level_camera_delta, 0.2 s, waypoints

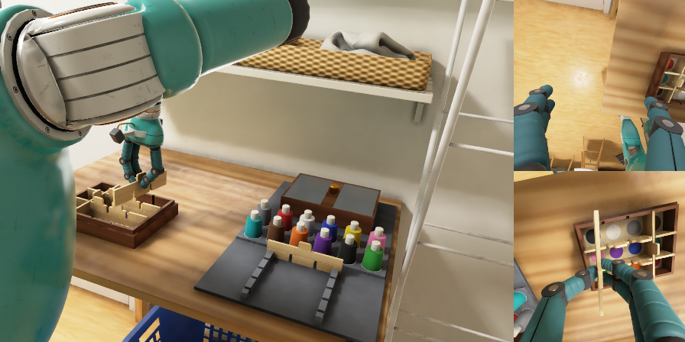R -217 380 823, -8 100 1, -87 -8 49, 0, tips 0 -9 144, 12 7 146, -12 7 146. L -580 288 956, 0 100 0, 96 0 -27, 126, tips 0 75 145, 12 -74 147, -12 -74 147. Base. Camera 498, 3 38 92, 100 -8 0

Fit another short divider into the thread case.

R439512534501483500500t500523486i500482490m500483491 L500501500499500500500 B500500500
